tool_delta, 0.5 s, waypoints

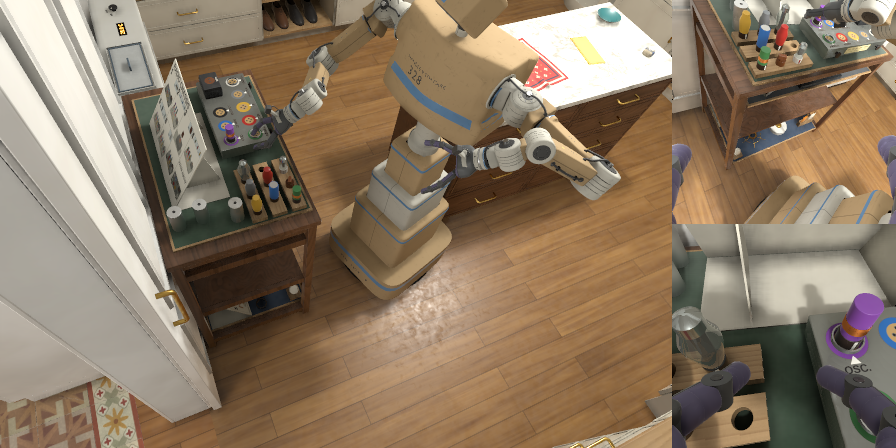R -173 1202 1068, -75 65 -17, -22 0 98, 46, tips 0 -32 146, 0 31 147. L 352 1021 840, -74 61 28, 8 -33 94, 126, tips 0 75 146, 0 -74 147. Base. Camera 2224, 7 85 52, 100 -8 0

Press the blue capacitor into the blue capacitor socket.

R449332440523504482501t500500500i500500500 L500499500500500500500
